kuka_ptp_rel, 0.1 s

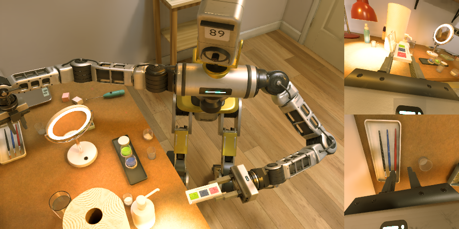R joints 98 99 -81 52 -101 98 -95, 207 -756 825, 6 -6 -100, -72 69 -9, 32. L joints 41 43 -52 115 108 -20 133, 453 -4 866, 34 -94 0, -94 -34 0, 41. Torso joints 221. Base. Camera 885 -114 1706, -66 -4 -75, -6 100 0

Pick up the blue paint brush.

R: PTP_REL {A1 -0.40, A2 -2.13, A3 -0.13, A4 -5.01, A5 -0.10, A6 -1.64, A7 1.36}
L: PTP_REL {A1 0.01, A2 0.04, A3 -0.01, A4 0.06, A5 -0.03, A6 0.04, A7 0.04}
L: GRIP(31.2)
